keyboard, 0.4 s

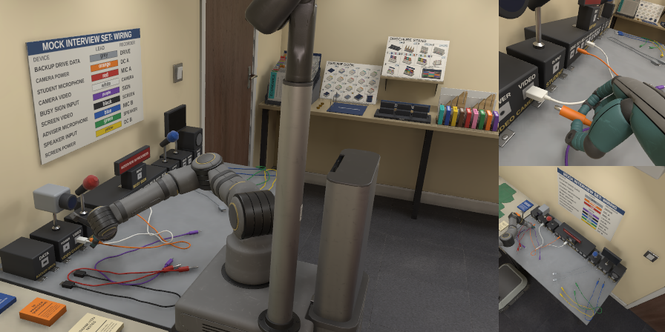R -422 743 1233, -50 85 19, 35 0 94, 2, tips 15 28 90, 15 47 92, 6 38 52. Base. Camera 806, 1 36 93, 100 -4 0

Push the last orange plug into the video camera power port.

> a41 f21 s2 k1 q1 l1 x2 thumb 0 7 -4 index 1 -6 -4
